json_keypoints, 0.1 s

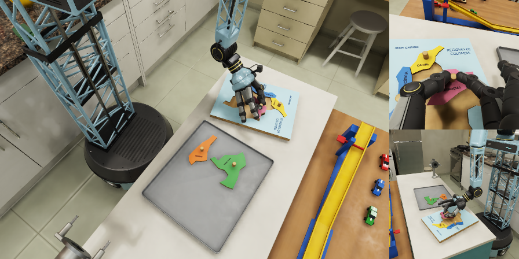R 743 150 863, 76 -21 -61, -16 -98 14, 8, tips 0 -18 175, 30 95 176, 0 13 178, -30 106 172. Camera 779 -567 1698, -23 48 -85, 90 44 0
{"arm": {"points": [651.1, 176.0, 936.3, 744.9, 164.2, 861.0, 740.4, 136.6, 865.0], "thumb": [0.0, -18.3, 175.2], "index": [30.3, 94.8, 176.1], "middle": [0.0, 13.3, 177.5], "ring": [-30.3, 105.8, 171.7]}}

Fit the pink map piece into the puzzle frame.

{"arm": {"points": [649.0, 174.4, 933.4, 742.4, 160.3, 858.7, 739.6, 140.7, 861.5], "thumb": [0.0, -8.0, 171.5], "index": [30.3, 94.7, 176.1], "middle": [0.0, -2.6, 171.1], "ring": [-30.3, 107.9, 170.7]}}
